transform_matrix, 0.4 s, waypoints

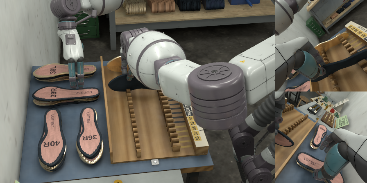R 783 -68 99, 0 5 -100, -1 100 5, 74, tips 21 11 153, 30 105 155, 6 105 155. L 597 -62 98, 12 -4 -99, -4 100 -5, 3, tips 21 -45 154, 30 -67 155, 6 -68 154. Base. Camera 712 1062 993, -10 -75 -66, -99 12 1
right matrix: -1.000 -0.011 0.004 0.783 -0.011 0.999 0.048 -0.068 -0.004 0.048 -0.999 0.099; gripper: 0.074; thumb: 0.021 0.011 0.153; index: 0.030 0.105 0.155; middle: 0.006 0.105 0.155
left matrix: -0.992 -0.037 0.120 0.597 -0.042 0.998 -0.041 -0.062 -0.118 -0.046 -0.992 0.098; gripper: 0.003; thumb: 0.021 -0.045 0.154; index: 0.030 -0.067 0.155; middle: 0.006 -0.068 0.154
base: 0.000 0.000 0.000

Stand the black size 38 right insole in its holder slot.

right matrix: -1.000 -0.011 0.010 0.785 -0.010 0.999 0.042 -0.061 -0.010 0.041 -0.999 0.062; gripper: 0.075; middle: 0.006 0.106 0.155
left matrix: -0.992 -0.036 0.120 0.596 -0.042 0.998 -0.041 -0.063 -0.119 -0.045 -0.992 0.084; gripper: 0.000; thumb: 0.023 -0.063 0.148; index: 0.029 -0.054 0.151; middle: 0.006 -0.063 0.152
